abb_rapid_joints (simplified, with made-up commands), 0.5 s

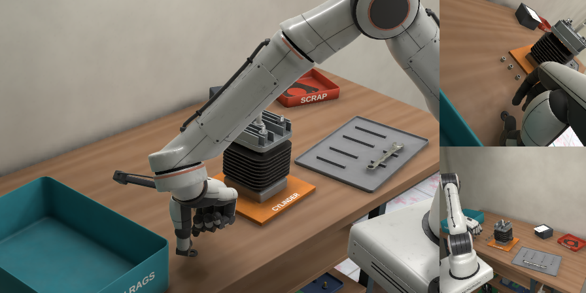R joints -68 35 103 -59 77 117, 370 414 27, 1 0 -100, 67 -74 1, 13, tips 25 43 155, 24 91 157, 9 62 105, -14 57 94, -30 55 84. Torso joints 508. Base. Camera -661 964 904, 75 -44 -49, -49 -87 2
MoveAbsJ [-67.9,34.8,103.1,-58.9,77.4,117.0], v10, fine, tool0;
g_MoveTo 12.6;
Set_thumb [24.6,42.7,154.7];
Set_index [24.3,91.3,157.2];
Set_middle [9.2,61.8,105.2];
Set_ring [-14.0,56.9,94.1];
Set_little [-30.2,55.4,84.3];
Set_torso [507.7];
Set_base [0.0,0.0,0.0];

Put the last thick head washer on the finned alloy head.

MoveAbsJ [-68.0,37.5,103.0,-58.7,75.0,119.7], v60, fine, tool0;
g_MoveTo 12.4;
Set_thumb [24.7,42.2,154.7];
Set_index [24.3,90.9,157.0];
Set_middle [9.1,62.4,105.0];
Set_little [-29.9,55.6,84.4];
Set_base [-0.1,0.0,0.0];
